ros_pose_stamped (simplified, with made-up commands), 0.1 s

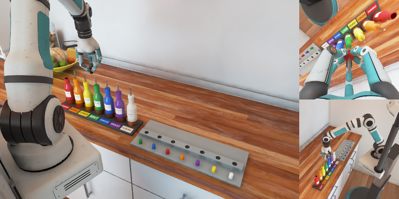R 442 403 272, 0 -1 -100, 95 33 0, 21, tips 0 -19 145, 18 -5 145, 11 15 145, -11 15 145, -17 -5 145. Base. Camera -40 -514 774, 56 60 -57, 73 -69 -1
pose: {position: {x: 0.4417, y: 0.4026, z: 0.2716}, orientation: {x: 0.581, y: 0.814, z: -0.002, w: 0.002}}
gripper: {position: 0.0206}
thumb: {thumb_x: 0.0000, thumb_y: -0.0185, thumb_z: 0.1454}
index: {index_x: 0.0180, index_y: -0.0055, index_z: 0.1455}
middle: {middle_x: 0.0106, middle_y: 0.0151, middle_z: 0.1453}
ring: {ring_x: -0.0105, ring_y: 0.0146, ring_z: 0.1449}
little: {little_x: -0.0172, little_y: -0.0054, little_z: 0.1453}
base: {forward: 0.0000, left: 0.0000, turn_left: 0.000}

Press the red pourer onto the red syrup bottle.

pose: {position: {x: 0.4266, y: 0.4550, z: 0.2723}, orientation: {x: 0.580, y: 0.814, z: 0.001, w: 0.000}}
gripper: {position: 0.0059}
thumb: {thumb_x: 0.0000, thumb_y: 0.0011, thumb_z: 0.1340}
index: {index_x: -0.0089, index_y: 0.0031, index_z: 0.1273}
middle: {middle_x: -0.0045, middle_y: -0.0079, middle_z: 0.1281}
ring: {ring_x: 0.0054, ring_y: -0.0065, ring_z: 0.1278}
little: {little_x: 0.0094, little_y: 0.0031, little_z: 0.1272}
base: {forward: 0.0000, left: -0.0001, turn_left: 0.000}
